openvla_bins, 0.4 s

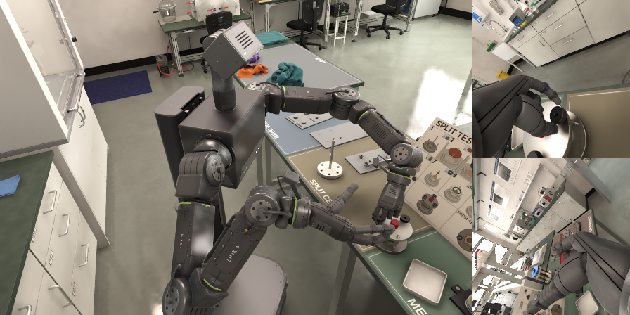R 252 95 578, 91 -34 25, 42 72 -56, 81, tips 13 -10 103, 18 89 104, 3 90 105, -11 90 102, -24 88 86. L 449 183 954, 8 80 60, 57 -52 63, 11, tips 0 -22 104, 25 -55 105, 6 -38 58, -8 -35 52, -18 -34 47. Base. Camera 852, -8 -79 -60

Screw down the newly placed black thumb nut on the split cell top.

128 128 128 128 128 128 255 128 128 128 128 128 128 128 128 128 128 128 128 128 128 128 128 128 128 128 128 128 19 135 120 127 124 135 127 128 128 128 128 128 128 128 128 128 128 128 128
